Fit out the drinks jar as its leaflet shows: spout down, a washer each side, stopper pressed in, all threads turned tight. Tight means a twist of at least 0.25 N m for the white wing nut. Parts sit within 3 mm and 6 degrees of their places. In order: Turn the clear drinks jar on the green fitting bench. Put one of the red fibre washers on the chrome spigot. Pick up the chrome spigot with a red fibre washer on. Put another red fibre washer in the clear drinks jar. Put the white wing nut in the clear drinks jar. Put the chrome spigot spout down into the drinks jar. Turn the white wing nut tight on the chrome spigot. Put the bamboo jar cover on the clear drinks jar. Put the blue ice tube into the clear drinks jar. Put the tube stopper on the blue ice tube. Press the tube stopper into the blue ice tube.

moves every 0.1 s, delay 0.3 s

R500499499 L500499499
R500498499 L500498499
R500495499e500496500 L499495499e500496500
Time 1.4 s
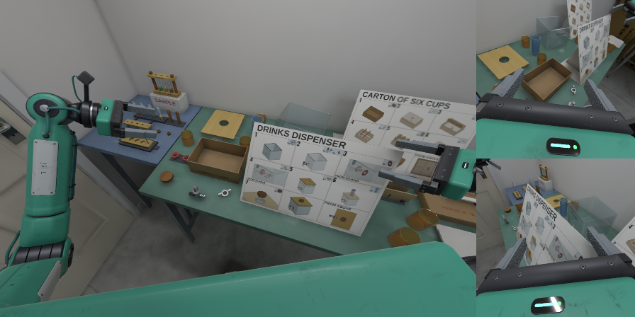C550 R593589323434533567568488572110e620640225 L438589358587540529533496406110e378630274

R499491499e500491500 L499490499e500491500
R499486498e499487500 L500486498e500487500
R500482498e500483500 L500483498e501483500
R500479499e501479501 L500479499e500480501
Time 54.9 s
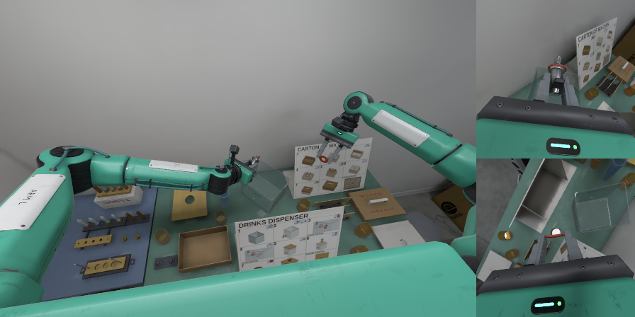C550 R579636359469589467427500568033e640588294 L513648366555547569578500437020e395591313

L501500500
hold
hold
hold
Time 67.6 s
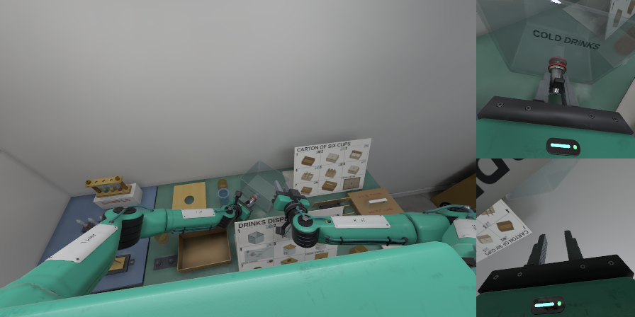C550 R539651341487529595405469497029e636614283 L514720359556558560574498433020e415634295

R485498458516494497500e491518489
R481503454515496496500e485526487
R477508454512498496500e478532487
R474514456507501496500e472535486
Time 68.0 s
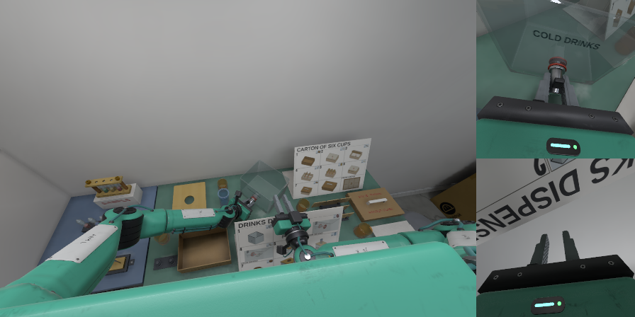C550 R535650328480508598405475482025e635618279 L514720359556557560574498433020e415634295

R472520459501504496500e467537483
R471525463497505497500e463537481
R470529467494506497500e461536479
R470533471491508497500e459533477
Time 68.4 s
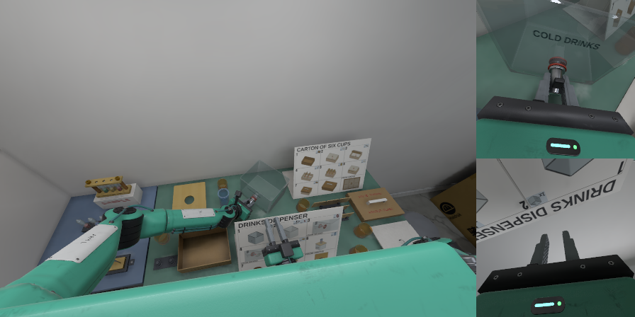C550 R525656308479495598404484479025e626632273 L514720359556558560574498433020e415634295

R470535473489508498500e458529472
R470537474487508498500e461526460
R471538475486509498500e461522459
R472539476486509498500e459517465
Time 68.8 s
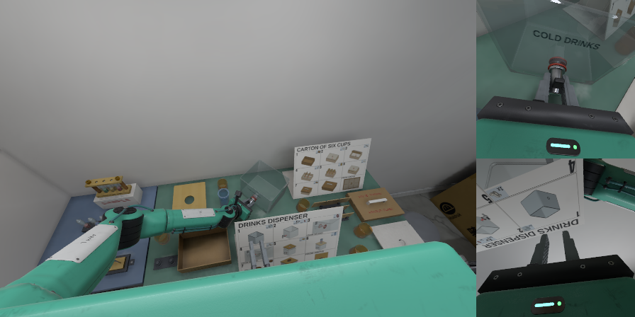C550 R512669295490506599401487491025e608648263 L514720359556558560574498433020e416634295

R471540477485508498500e459513459
R471541478484508498500e458510460
R472541477484508498500e456507471
R471541478484508498500e455505478
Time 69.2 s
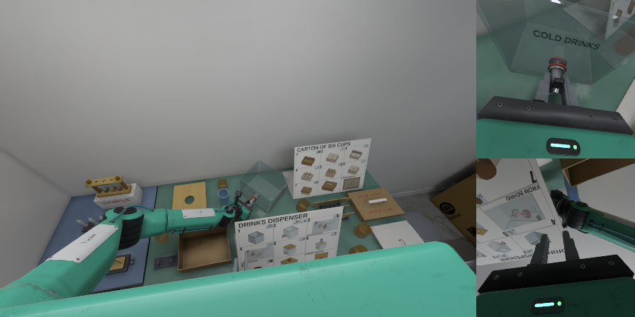C550 R499687284504527596401489507025e590658247 L514720360556558560574498433020e416634295

R474537481486507498500e458503482
R479530484488506498500e465500487
R487520489491504499500
R495508495
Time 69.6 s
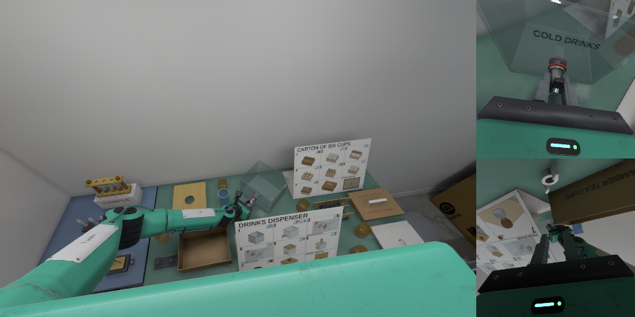C550 R485707274518550585403497522025e566661230 L515720360556557560574498433020e416634295

R500501498
hold
hold
hold
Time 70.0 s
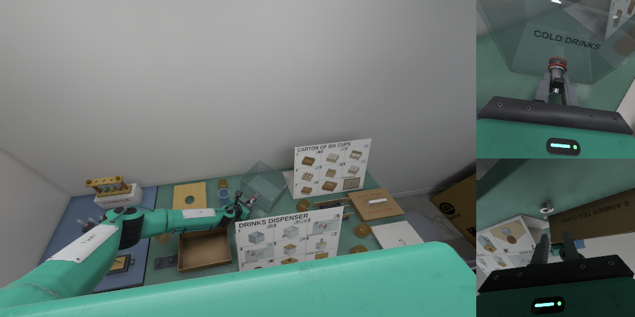C550 R482713271522556580403500526025e560661228 L515720360556557560574498433020e416634295

hold
R501500501
hold
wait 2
R501510499
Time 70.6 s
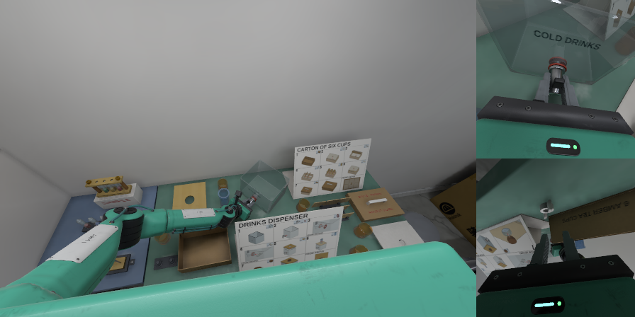C550 R482713271521556580403500526025e561661228 L515720360556557560574498433020e416634295

R502521499
R502522499
R501519499
R501516499
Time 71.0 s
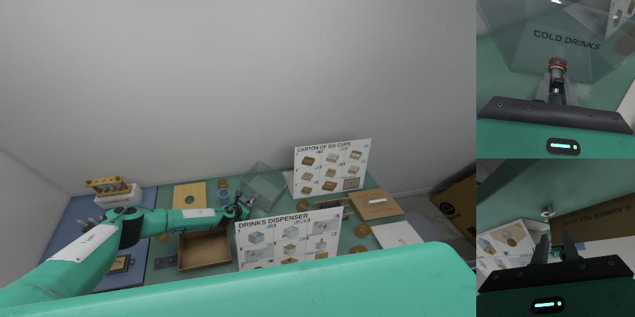C550 R482716272521556580403500526025e560661228 L515720360556557560574498433020e416634295

R501513499500500500500
R501507499
R500502499
R500500499
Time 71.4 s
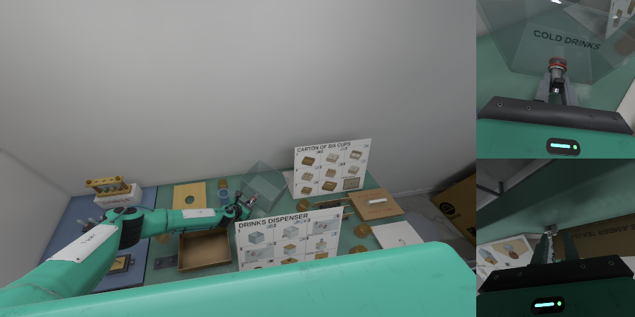C550 R483725271522556580403500526025e557661228 L515720360556557560574498433020e416634295

hold
R501500499500500500474
hold
hold
hold
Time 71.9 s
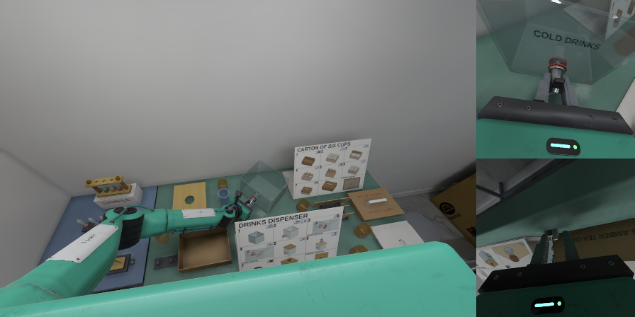C550 R482726271522556580403500526025e557661229 L515720360556557560574498433020e416634295

R500497499
R500489499
R500481499e507501502
R501478500
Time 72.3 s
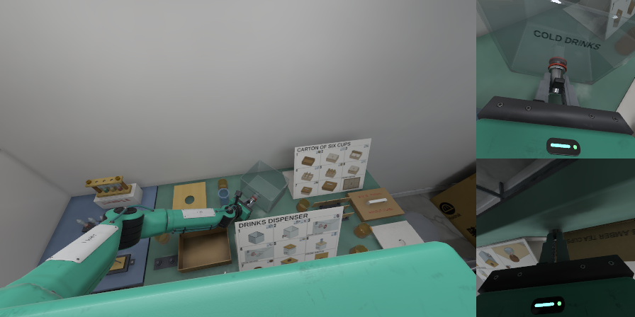C550 R483726271522556580403500526005e557661228 L515720360556557560574498433020e416634295

R501479500
R501487499
hold
hold
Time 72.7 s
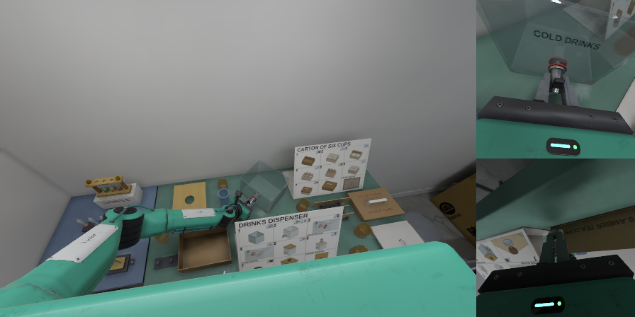C550 R482719271521556580403500526005e559661229 L515720360556557560574498433020e416634295

R505486501504498501500
R511471502508496503500
R518460503512494505500
R522453505515493505500e540498514
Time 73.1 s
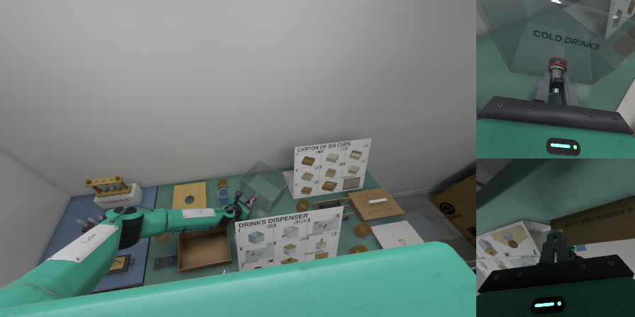C550 R483716271522556580403500526005e560661228 L515720360556557560574498433020e416634295

R523450507516492506500e541496519
R523450508516492507500e542494519
R524451509516492507500e542491520
R525451510516491507500e542489523
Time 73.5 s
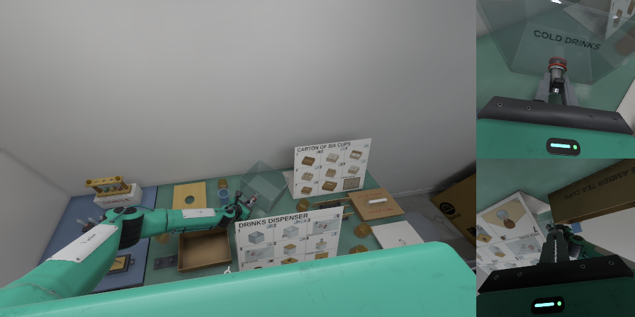C550 R489700273511543589402491517005e574661231 L515720360556557560574498433020e416634296

R525453512515490507500e544485526
R526456515514490508500e544482528
R527459519513489509500e546477531
R527462523511488509500e548472534
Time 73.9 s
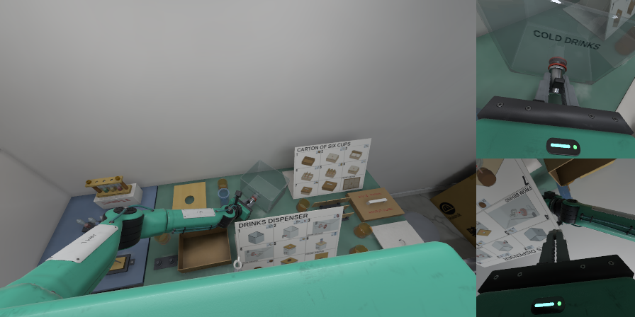C550 R501676278493520598403477498005e598655243 L515720360556557560574498433020e416634295

R527467529509488509500e547466536
R527473535507487509500
R523481541503488509500
R518488545498490509500
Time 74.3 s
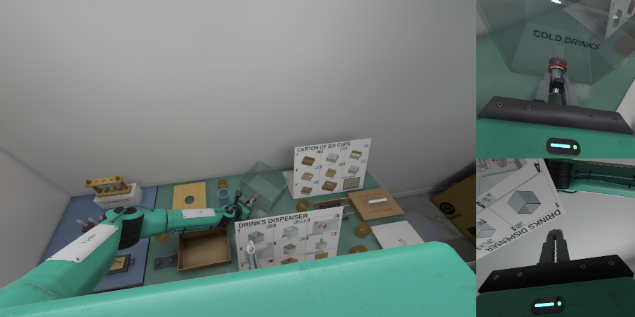C550 R513658287475501597409466477005e618643257 L514720360556557560574498433020e416634295

R512492548494493509500e523466528 L501499499500500500500
R507493550491496507500e515472526
R501492551488499506500e508480523
R497490550486501506500e502485522
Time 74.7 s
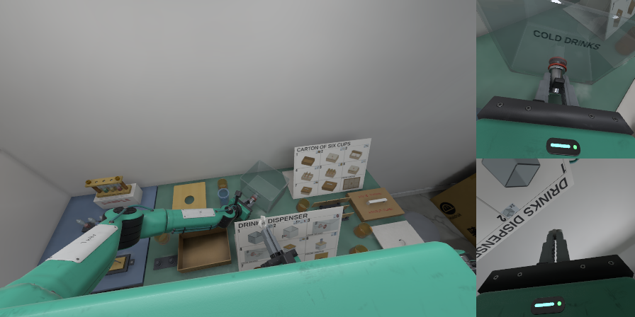C550 R521651303461494592418456462005e630629267 L514720359556558560574498433020e415634295

R493488548485503506500e497490524
R492487545484505505500e493494525
R493489541483505504500e492493525
R496492536482504504500e494489524
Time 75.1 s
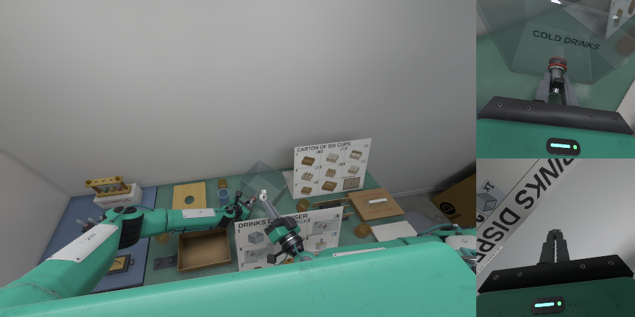C550 R522648326458505590425441469005e634620278 L514720359555558560574498433020e416633295

R498496530482504503500e495487524
R500499526482504502500
R502502523482503502500
R502506520482502502500
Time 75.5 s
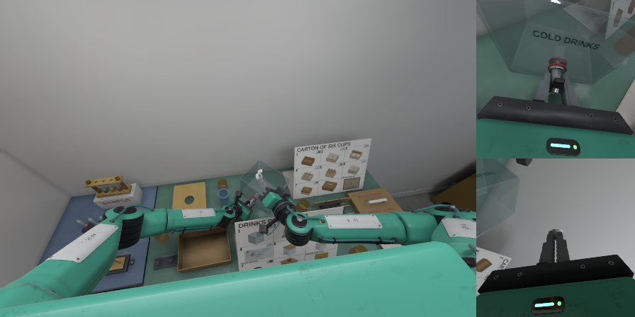C550 R520643347463528588429430493005e631615291 L514720359556558560574498433020e416633295

R503509517481502502500
R504512515481501502500
R505515513482500502500e500483513
R505518511482500501500
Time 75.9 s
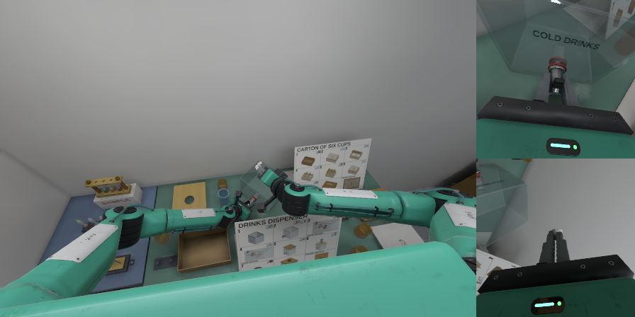C550 R520645356465548580431428512005e630610296 L514720359556558560574498433020e416633295

R505521509481500501500
R504524508481499501500
R504527507482498501500
R505530505482498500500
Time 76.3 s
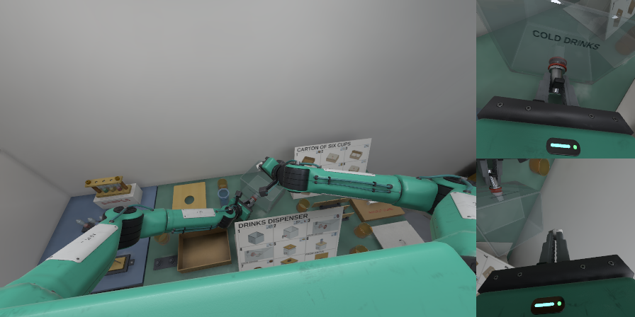C550 R522653363464570562433434535005e630603302 L514720359555558560574498433020e415633295

R504533504481498500500e490496514
R503535504481498501500e487498515
R504536504482498501500
R504538503482497501500
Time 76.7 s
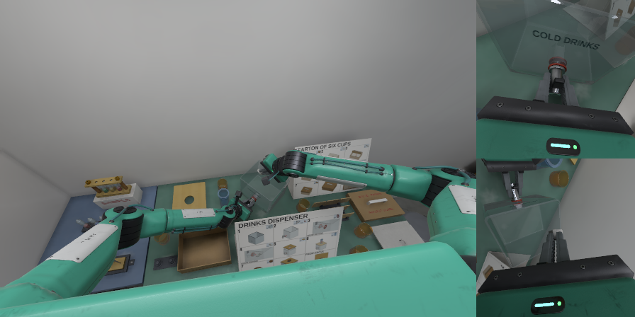C550 R524666366462584539433446551005e627601307 L514720359556558560574498433020e415633295

R503541502482496501500
R502543501482496501500
R502545501483496501500
R502546501483496501500
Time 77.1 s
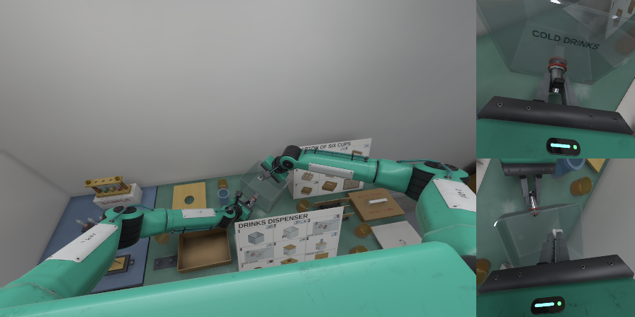C550 R526681369459590516432459560005e622602311 L514720359556558560574498433020e415633295

R501540501486497501500
R501530500490498500500
R501516500495499499500
hold
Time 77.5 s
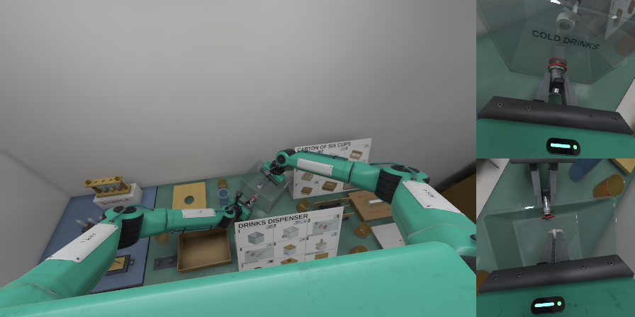C550 R527701370457590488428475565005e608612315 L514720359556558560574498433020e415633295

R500499499500500500500
hold
hold
hold
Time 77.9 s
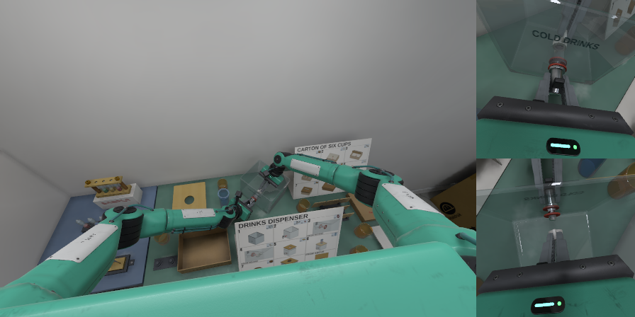C550 R528710371458588478427481566005e600618316 L515720359556558560574498433020e416633295

hold
R499498498
hold
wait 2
R498501496499498505500e496503500
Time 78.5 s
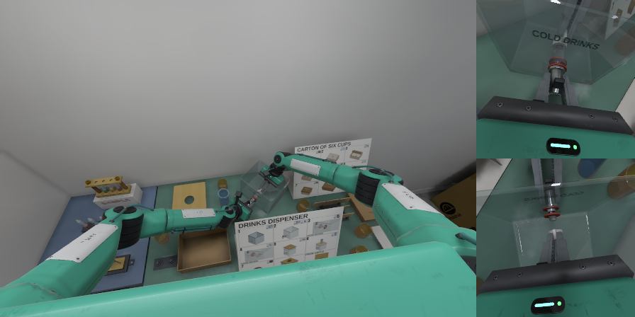C550 R527710371457588478427481566005e600618316 L515720359556558560574498433020e416633295

R496504493498497511500
R495505493498497513500
R495504493498498512500
R496501494499499507500
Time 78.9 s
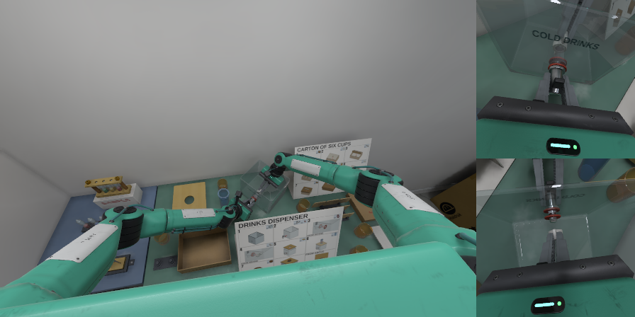C550 R527711370453585476427478564005e600618316 L515720359556558560574498433020e416633295

R497500494
R496499495
R496499494
R496499495499500500500
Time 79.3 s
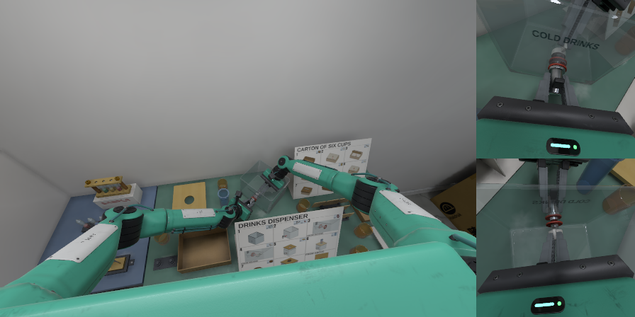C550 R525712367442577473429469563005e599623313 L514720359556558560574498433020e415633295

R496499496499499501500
R496499495499499501500
R497500495
R496500495
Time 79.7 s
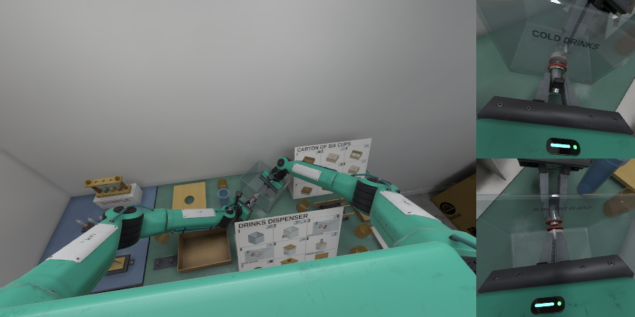C550 R524712366442577472429469563005e599623313 L514720359556558560574498433020e415633295

hold
R497499497495499497500
R496499498491499493500
R496499499488499490500
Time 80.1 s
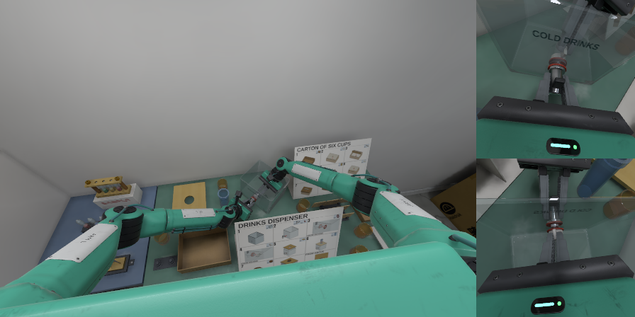C550 R523712365442577472429469563005e599623312 L514720359555558560574498433020e415633295

R496498499486500488500
R496499499486500488500
R496498499487500488500 L500500500
R496498499488500486500
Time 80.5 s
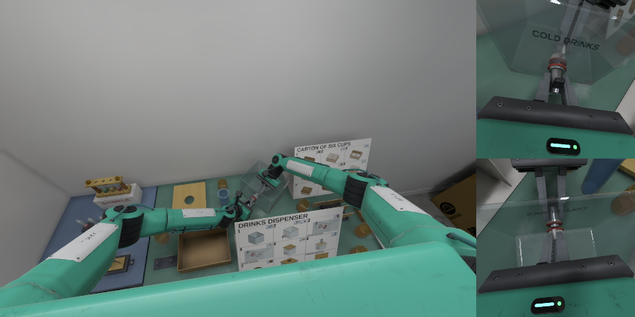C550 R523712365452579462426487566005e593622317 L514720359555558560575498433020e416633295

R496498499489499486500
R498497500494499491500
R500497501
R503497501501499499500
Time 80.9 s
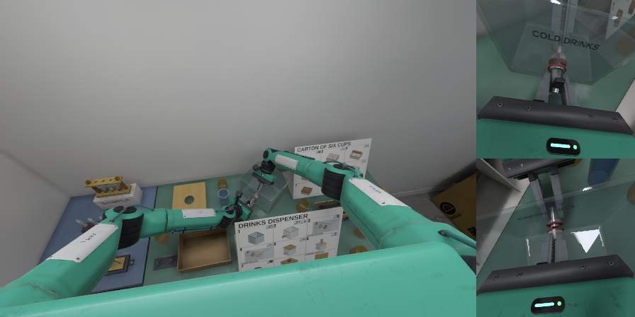C550 R522713366471578445427518565005e572620324 L515720359555558560575498433020e416633294

R504497502 L501500499
hold
R502498502
R502498502
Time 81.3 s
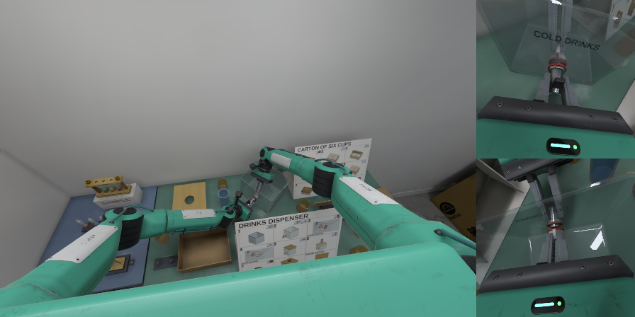C550 R522712366473578444427521565005e570620325 L515719359556557561575498433020e416634294

hold
hold
R501497500
R500497499
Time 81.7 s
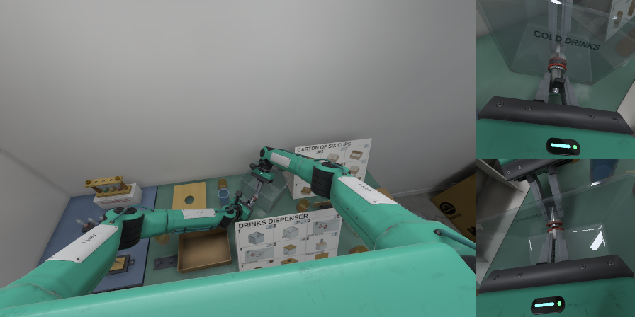C550 R522713367473578444427521565005e569620325 L515719359556557560575498433020e416634294

hold
R500498498501499499513
hold
hold
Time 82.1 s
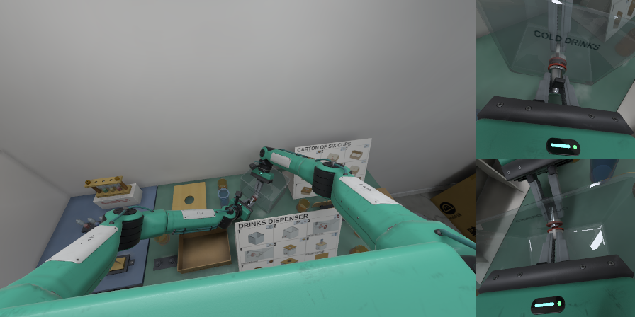C550 R522713366473579444427521565005e570619325 L515719359556557561574498433020e416634294

R500498499500500500500
R500498499501500500500
R499496501506500500500e512494502
R499493502510499500500e525491501
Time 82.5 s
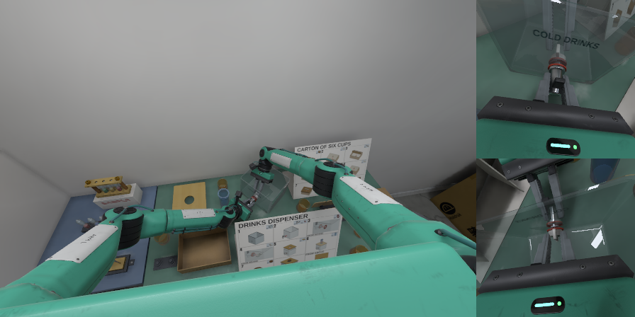C550 R522712366474579445427521565018e570619325 L515720359556557560574498433020e416634294

R499491503512499501500e528491500
R499491503513500501500
R499490504513499501500
R498491503512499501500
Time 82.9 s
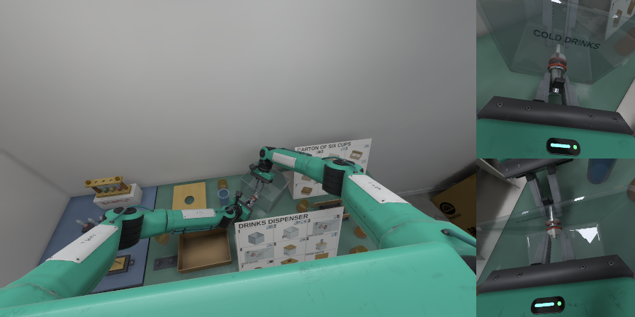C550 R521711367474584453426514566018e577617325 L515720359556557560574498433020e416634294

R498494501507500501500
hold
R499499499500500500500
hold
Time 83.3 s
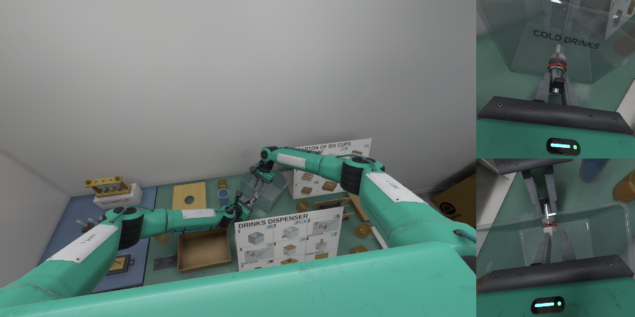C550 R521707369473591469425501567018e589613324 L515720359556557560574498433020e416634294

R500499499500500500482
hold
hold
hold
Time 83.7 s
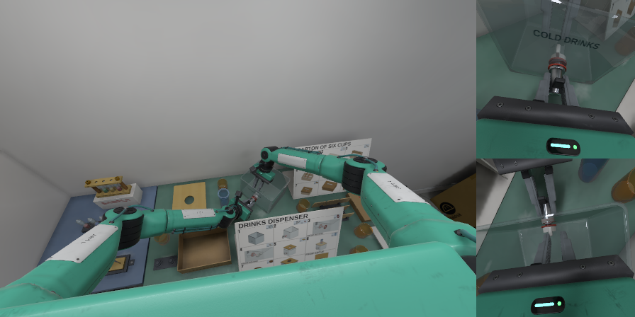C550 R521707369473591470425500567016e590613324 L515720359556557560574498433020e416634294

R498499500
R492501505
R487506510
R489520507
R496531501
